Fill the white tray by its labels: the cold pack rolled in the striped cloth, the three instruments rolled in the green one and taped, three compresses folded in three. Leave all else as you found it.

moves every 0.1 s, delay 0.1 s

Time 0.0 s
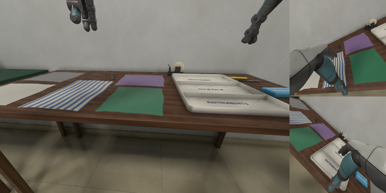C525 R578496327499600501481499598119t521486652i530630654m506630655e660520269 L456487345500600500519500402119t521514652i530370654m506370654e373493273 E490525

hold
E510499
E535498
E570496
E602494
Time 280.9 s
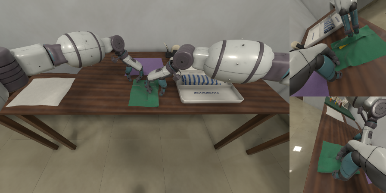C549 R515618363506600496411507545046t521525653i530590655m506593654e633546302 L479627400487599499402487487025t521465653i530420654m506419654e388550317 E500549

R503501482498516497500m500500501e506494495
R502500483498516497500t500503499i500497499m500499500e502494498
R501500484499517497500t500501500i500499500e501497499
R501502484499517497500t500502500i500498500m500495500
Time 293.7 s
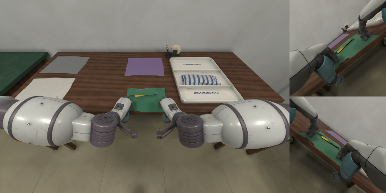C549 R525631337498594535484465592059t521519653i530597654m506600655e643562289 L475632336501594535486534407060t521482653i530403654m506401655e357561291 E500549

R500511490516502503500e496528493 L501510490516498497500m500504499
R500511491515502503500m500495499e496525494 L500510491515498497500m501505499
R499510493514501503500m500494499e495523495 L500510492515499497500
R499510493511501503500e496520495 L500509493512499497500
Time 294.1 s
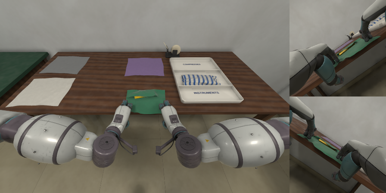C549 R524634334495582556488444582058t521519653i530597654m506598655e642573286 L475634333504583556490556418059t521482653i530403655m506401654e359571289 E500549

R500508494508501503500e497515496 L501507493509499497500
R500506496m500494499 Lm500505499
R500505498501500500500 L500504498m499505499
Rm499493499 L500503500500500500500i500502500
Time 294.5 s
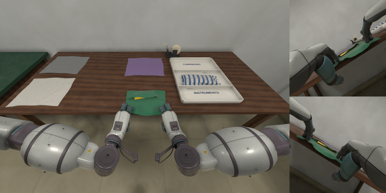C549 R524635332492574567492433573059t521519653i530598654m506599655e640579284 L476635331506574567493567426060t521482653i530402655m506401654e361578288 E500549

hold
Ri500498501m500492499 Lm500506500
Rm500492499
R501503499 L499502499i500503500
R501504498 L499503498m500507499
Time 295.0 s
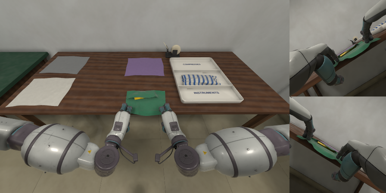C549 R524635332492573567492432573059t521519653i530598655m506599655e640579284 L476636331507573568493568427060t521482653i530402655m506402655e361578288 E500549

R501504497i500498499m500492498 L500503497
R501504496 L500503496
R501504497 L500503496
R501504498t500501500i500498500m500495499 Lt500499500m501505499
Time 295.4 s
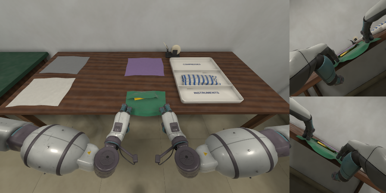C549 R524635331492573568492432573058t521519653i530597655m506597654e640580284 L476635330506573568493568427059t521482653i530403655m505402655e361579287 E500549

R501501500t500502500m500498500 L500500500i500501500m500502499
R500497503t501506500i500496500 L500496503t501492499i500505499m500504499
R500496504 L501495505t500498500i500502500m500501500
R500496504t500506500i500496500m500498500 L501496504t500496500i500505500m500499500
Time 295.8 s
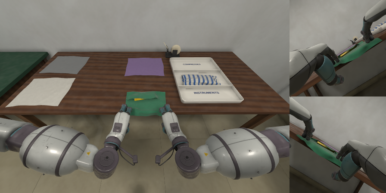C549 R524635331492574567492433573054t521521653i530595655m506596654e641579284 L476635329506574567493567427055t521480653i530404654m506404654e360579287 E500549

R500498504t500506499i500495499m500497499 L500497503t500497501
R500498504t499500500i500498500m500498500 L500497503i500505500
R500498503t500502500i500496500m500496500 L500498504t500496500i500505500
R500498503t500502501m500495501 L500498504t500496500
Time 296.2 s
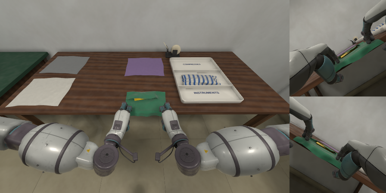C549 R524633332492574567492433574044t522528653i530590654m506593654e641578284 L476633331506574567493567426048t522475653i530409654m506403654e360578287 E500549

R500498503t500503500i500496500 L500498504t500496500i500504500
R500498503t500504500i500496500m500495500 L500498503t500496500i500504500e501496503
R500498503t500504500i500496500m500495500 L500498502t500496500i500504500
R499498503i500496500m500495500 L500498502t500496500i500504500
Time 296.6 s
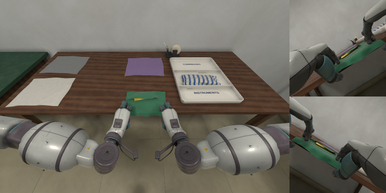C549 R524632334493574567491433574037t522530653i530586654m506588655e641578284 L476633332506574567493567426041t522471653i530415654m506403654e360577288 E500549

R499498502t500504500i500496500m500495500 L500498502t500496500i500504500
R500498502t499504500i500496500m500495500e499496503 L500497503t499496500i500504500
R500498502t499504500i500496500m500495500 Lt499496500i500505500
R500498503t500504500i500496500m500495500 L501498502t500496500i500505500
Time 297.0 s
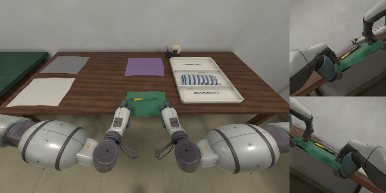C549 R524632335493574567491433574027t522534653i530581654m506582655e641577285 L476632333506574567493567426034t522466653i530420654m506403654e360576288 E500549

R500498502t500504500i500496500m500495500 L501498502t500496500i500505500
R500497501t500505500i500495500m500495500 L500497502t500496500i500505500
R500497501t500504500i500495500m500495500 L500498501t500496500i500505500
R499497501t500505500i500495500m500495500 L500498501t500496500i500505500
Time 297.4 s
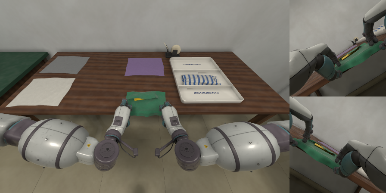C549 R524631335492574567491433574016t521539653i530576655m506575655e641576285 L476631334506574567493567426026t521461653i530426655m506403654e360575288 E500549

Rt500505500i500495500m500495500 L501497501t500496500i500505500
R500498501t500505500i500495500m500494500 Lt500496500i500505500
Rt500505500i500495500m500494500 L500499500t500496500i500505500
R500499500t500505500i500495500m500494500 Lt500496500i500506500
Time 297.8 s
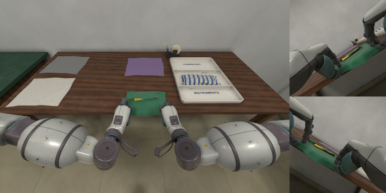C549 R524630336493574567491433574004t522545653i530570655m506569655e641576285 L476630334506574567493567426019t522456653i530432655m506403654e360575289 E500549

Rt500505500i500495500m500494500 Lt500496500i500506500
Rt500505500i500494500m500494499 L500500500t500496500i500505499
Rt500506499i500494499m500497498 Lt500495500
Rt500505499i500497499m500495498 Lt500494499
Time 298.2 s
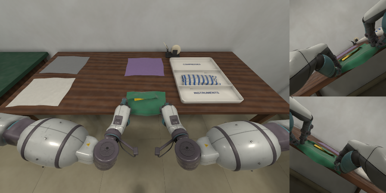C549 R524629336493574567491433574000t522549654i530565655m505565656e641576285 L476629334506574567493567426012t522453654i530438655m506403654e360575289 E500549

Rt501514496i500491497m501492497 Lt500493499
Rt502522491i499486494m501490495 Lt500493498i500502499
Rt503525490i499483493m501489495 Lt501484495i499508497m500504500
Rt503524490m501489495 Lt502476491i499514495m500507499
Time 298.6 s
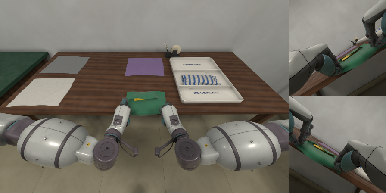C549 R523629336493574567491433574000t521552654i530563655m505564656e641576286 L476629334506574567493567426011t521452655i530439654m506403654e360575289 E500549

Lt503472489i499515493m500507499
Lt504474490i499515494m500505499
Lt503480493i499513495m500501500
Lt504480493
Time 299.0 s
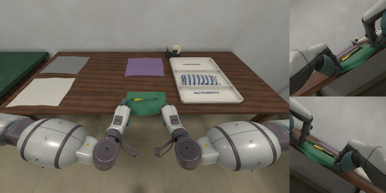C549 R523629336493574567491433573000t520554653i532563655m505561655e641575286 L476629334507574567493567426004t520448653i530438655m506410653e360575289 E500549

Lt504479492i499515494m501500500
Lt504478492i498515494m500501500
Lt504477491
Lt505476490i498516493
Lt505476490m500501499
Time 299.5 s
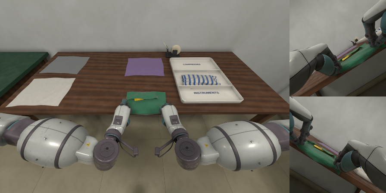C549 R523629336493574567491433573000t520554653i532563655m505561655e641575286 L476629334507574567493567426002t519448653i532439654m506411653e360575289 E500549

Lt506481493i496513494m500501500
Lt505486495i496509496m500499500
Lt505491497i497506497m500497501
Lt505496499i498504498m500496501
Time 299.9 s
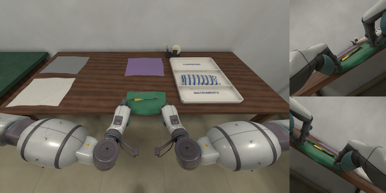C549 R523629336493574567491433573000t520555653i532563655m505561655e641575286 L476629334507574567493567426000t517442651i531441654m506412653e360575289 E500549

Li498505498
Lt506494499i499507498
Lt506493498i499508497
Lt507492498i499509497
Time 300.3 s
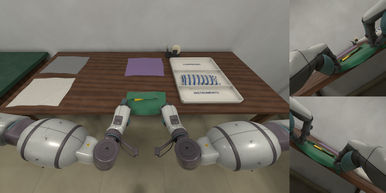C549 R523629336493574567491433573000t520555653i532563655m505561655e641575286 L476629334506574567493567426000t516443652i530439655m506408654e360575289 E500549

Lt507491497m500501500
Lt507490497i499508497
Rt503517493i497487494m501494496 Lt507493498i500506498m500504500
R501504499t502509497i497492497m501497498 L499502501t506502500i500495501m500511501
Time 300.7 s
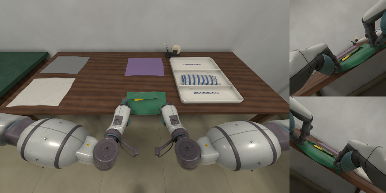C549 R523629336493574567491433573000t520555653i532563655m505561655e641575286 L476629334506574567493567426000t516443652i530440654m506409654e360575289 E500549

R501505498t501498500i498501499m500504499 L499503500t506513502i500489501m500514501
R500505498t501496501i499501500m500502500 Lt506511502i500491501m500513502
R500505498t502495500i500502499m500504499 L500503499t506515502i500488500m500509500
R501505498t502498500i500500499 L500503499t503506500i500494499m500507499
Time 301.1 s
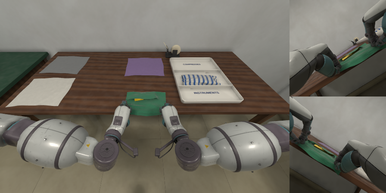C549 R524629335493574567491433573000t519552653i530566655m506565655e641576285 L476630334506574567493567426003t520451653i530433655m506422655e360575288 E500549

R501505498t502496500i500503499m500505499 L500503498t500504500i500495500m500501499
R500505499t501498500i500502500m500502499 L499503498t499500500i500499500m500500499
R500505499t500495500i500505500m500505499 L500503498t499503500i500497500m500496500
R500504498t500498500i500503500m500503500 L500503498t499500500i499500500m500499500
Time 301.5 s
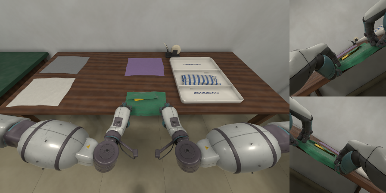C549 R524630334493574567491433574000t521548653i530567654m506570654e641577285 L476631333506574567493567426010t522458653i530426655m506427655e360576288 E500549

R501505498t500495500i500506500m500505500 L500503498t500504500i500496500m500496500
R501505498t500498500 L499503498t500501500i500499500m500499500e501499502
R500505498t500495500i500507500m500505500 L499503498t500504500i500496500m500496500
R500504498t500497500 L500503498t500501500i500499500m500500499
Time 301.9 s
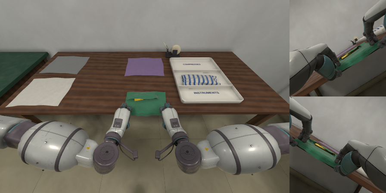C549 R524631333492574567491433573011t521544653i530574654m506576654e641577284 L476632332506574567493567426017t521460653i530424655m506422655e360576288 E500549

R500504499t500494500i499508500m500505500e499499502 L500503498t500504500i500496500m500497499
R500504499t500492500i499510500m501507500 L500503498t500506500i500493500m500494499
R500505499t500490500i500508500m501510500 L500504499t500510500i500489499m500490499
R500506499t500489500i500507500m501513500 L500505500t500511500i500486499m501487499
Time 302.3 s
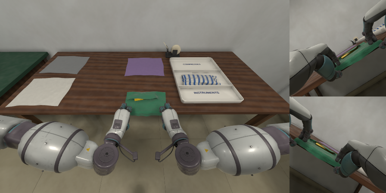C549 R524632333493574567491433574025t521538653i529583654m506583654e641578285 L476632331506574567493567426025t521464653i530419655m506418654e360577288 E500549

R500506500t500490500i501505500m500513500 L500505500i500492500m500493500
R500505501i500504500m499506500 L500505501i500498501m500498501
R500504503i500502500m499498500 L500504502
R500503504m499494500 L500502504m500502501
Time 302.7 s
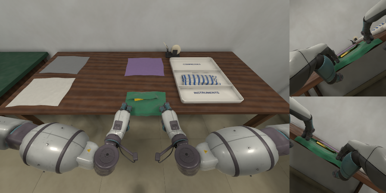C549 R524634332492574567492433574048t521526653i530591654m506597654e641579284 L476634331506574567493567426047t521474653i530407654m506407654e360578288 E500549

R501503506m500495501 L500502505
R501503506 L500503507m500503500
R500503505m500496500 L500503506i500502500
R500503504i500499501 Li500502499
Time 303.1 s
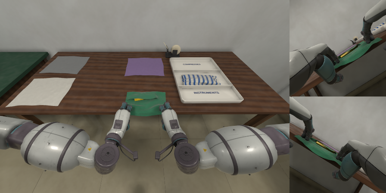C549 R524634334492574567491432573048t521525653i530592654m506594654e641579285 L476634332506574567493568427047t521475653i530408655m506407655e361578288 E500549

Rm500495500 Lm500503500
Lm500504499
Ri501499500m500495500
Ri501499500
Lm500504500
R501504500i500498499m501495499
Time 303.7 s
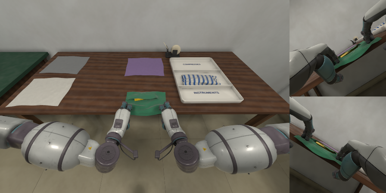C549 R524634335493573567491432573047t521525653i530592655m506593655e641578285 L476634333506573568493568427047t521475653i530409654m506408654e361578288 E500549

R501504499m501494499 L499503499
R501504498 L499503498m500505499
Rm500493499 L499503498m500505499
R500502498i499499500 L499501498i500502501m500506499
R500500499m500495499e500496502 L500499499i500501501m500505499e500496502
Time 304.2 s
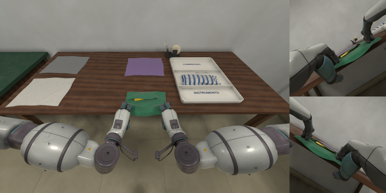C549 R524634334493573568491432573047t521525653i530591654m506593655e641579284 L476634333506573568493568427047t521475653i530409654m506407655e360578288 E500549

R500499502t501501500m500497499 L501498503t500499500m500503499
R499498507t501506500i500497500m500497499 L502497508i500502500
R498498509t500501500i500499500 L501498509
R499498510t500503500i500497500 L501498509i500503499
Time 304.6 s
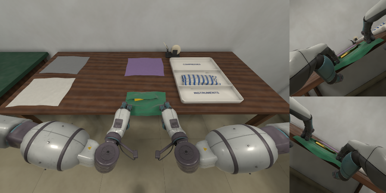C549 R524634335493574567491433573044t521526653i529590654m506590654e641578285 L476634333506574567493567426044t521475653i530410655m506410654e361577288 E500549

R500499508t500498500i501500500m499500500 L500498508
R500499507t500499500 L500498507t501494499i500505499m500501500
R500499505t500506499i500496499m500498500 L500498505t500498500i500501500
R500498503t500501500i500498500m500499500 L500498504t500496500i500502500m500504500
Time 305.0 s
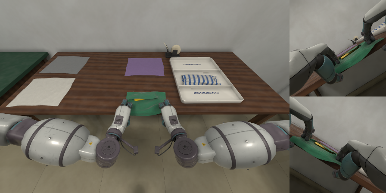C549 R524633338493574567491433574042t521527653i530588654m505590654e640577285 L476633337506574567493567426041t521473653i530413654m506410654e360576289 E500549

R501498501t500504500i500496500m500496500 L500498502t500497500i500502500m500504500
R500497500t500502501i500497501m500496501 L500498500t500496500i500503500m500504500
R500497499i500496500m500496500e500497502 L500497498t500501500i500503500m500504500e500497502
R500497498t500503500i500496500m500495500e500497502 L499497498i500503500m500504500
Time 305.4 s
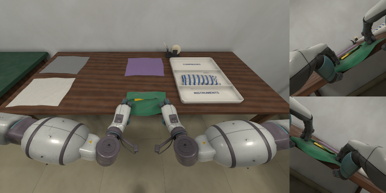C549 R524632339493574566491433574035t521530653i530585654m506587654e641576285 L476632338506574567493567426035t522470653i530416654m506414654e360575289 E500549

R501498498t500505500i500495500m500495500e501497501 L499498498i500503500m500504500
R500498498i500495500m500495500 L499498498i500503500m500504500
R500498497t500504500i500495500m500495500 L500498497i500503500m500504500
R500498497t500504500m500495500 L500498497i500503500m500504500
